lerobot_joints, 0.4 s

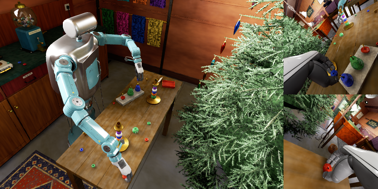R joints 77 55 -103 39 86 -29 32, 572 -620 15, 0 0 -100, 82 -57 0, 25, tips 15 26 125, 24 66 125, 6 66 126. L joints 77 50 -75 115 69 -59 15, 473 131 153, 0 0 -100, -65 76 0, 19, tips 16 -28 125, 24 -62 125, 6 -62 125. Torso joints 320. Base. Camera 704 -1074 1010, -12 76 -64, 98 21 6
{"right_j1.pos": 77.3, "right_j2.pos": 54.7, "right_j3.pos": -102.9, "right_j4.pos": 39.3, "right_j5.pos": 85.5, "right_j6.pos": -28.9, "right_j7.pos": 31.6, "right_grip.pos": 26, "right_thumb_x.pos": 15.2, "right_thumb_y.pos": 25.6, "right_thumb_z.pos": 124.6, "right_index_x.pos": 24.1, "right_index_y.pos": 65.8, "right_index_z.pos": 125.1, "right_middle_x.pos": 6.3, "right_middle_y.pos": 65.9, "right_middle_z.pos": 125.7, "left_j1.pos": 76.6, "left_j2.pos": 50.2, "left_j3.pos": -75.3, "left_j4.pos": 115.1, "left_j5.pos": 68.9, "left_j6.pos": -58.7, "left_j7.pos": 15.2, "left_grip.pos": 20, "left_thumb_x.pos": 15.7, "left_thumb_y.pos": -28.1, "left_thumb_z.pos": 124.8, "left_index_x.pos": 23.8, "left_index_y.pos": -62.3, "left_index_z.pos": 124.9, "left_middle_x.pos": 5.8, "left_middle_y.pos": -62.2, "left_middle_z.pos": 125.0, "t1.pos": 319.7, "forward.pos": 0.0, "left.pos": 0.0, "turn_left.pos": 0.0}

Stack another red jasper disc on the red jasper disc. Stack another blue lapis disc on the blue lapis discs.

{"right_j1.pos": 78.3, "right_j2.pos": 55.6, "right_j3.pos": -103.3, "right_j4.pos": 41.1, "right_j5.pos": 84.1, "right_j6.pos": -29.4, "right_j7.pos": 33.0, "right_grip.pos": 11, "right_thumb_x.pos": 15.2, "right_thumb_y.pos": 31.9, "right_thumb_z.pos": 123.4, "right_index_x.pos": 23.7, "right_index_y.pos": 64.0, "right_index_z.pos": 124.7, "right_middle_x.pos": 6.3, "right_middle_y.pos": 62.1, "right_middle_z.pos": 124.6, "left_j1.pos": 76.0, "left_j2.pos": 50.0, "left_j3.pos": -75.6, "left_j4.pos": 115.1, "left_j5.pos": 68.0, "left_j6.pos": -58.3, "left_j7.pos": 15.5, "left_grip.pos": 4, "left_thumb_x.pos": 15.4, "left_thumb_y.pos": -34.0, "left_thumb_z.pos": 123.9, "left_index_x.pos": 23.8, "left_index_y.pos": -59.1, "left_index_z.pos": 124.9, "left_middle_x.pos": 5.8, "left_middle_y.pos": -59.1, "left_middle_z.pos": 124.0, "t1.pos": 319.7, "forward.pos": 0.0, "left.pos": 0.0, "turn_left.pos": 0.0}
